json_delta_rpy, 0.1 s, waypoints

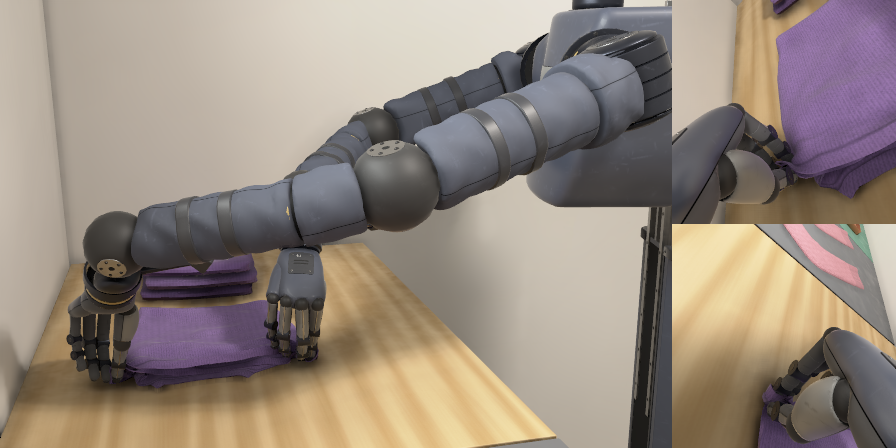R 461 207 815, 7 2 -100, -10 99 1, 0, tips 14 34 123, 20 46 124, 7 47 126, -13 47 122, -28 49 110. L 698 281 818, 8 2 -100, -47 88 -2, 0, tips 15 -44 124, 20 -58 126, 3 -46 125, -12 -47 122, -28 -49 109. Base. Camera 349 1184 1226, 7 -97 -23, -100 -7 -2

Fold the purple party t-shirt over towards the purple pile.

{"right": {"position": {"x": 1.6, "y": -1.4, "z": 9.4}, "rotation": {"roll": 0.2, "pitch": -0.3, "yaw": -0.2}, "thumb": {"thumb_x": 4.1, "thumb_y": 30.9, "thumb_z": -14.0}, "index": {"index_x": -1.2, "index_y": -13.4, "index_z": -7.1}, "middle": {"middle_x": -2.0, "middle_y": -9.6, "middle_z": -5.4}, "ring": {"ring_x": 0.0, "ring_y": 0.7, "ring_z": 0.0}, "little": {"little_x": 0.5, "little_y": 0.4, "little_z": 0.0}}, "left": {"position": {"x": 0.7, "y": 0.3, "z": 7.9}, "rotation": {"roll": -0.1, "pitch": -0.3, "yaw": 0.1}, "thumb": {"thumb_x": 4.7, "thumb_y": -30.5, "thumb_z": -16.3}, "index": {"index_x": -0.1, "index_y": 19.0, "index_z": -7.4}, "middle": {"middle_x": 2.3, "middle_y": 7.9, "middle_z": -4.4}, "little": {"little_x": 0.2, "little_y": -0.3, "little_z": 0.0}}, "base": {"forward": -0.2, "left": 0.0, "turn_left": 0.0}}
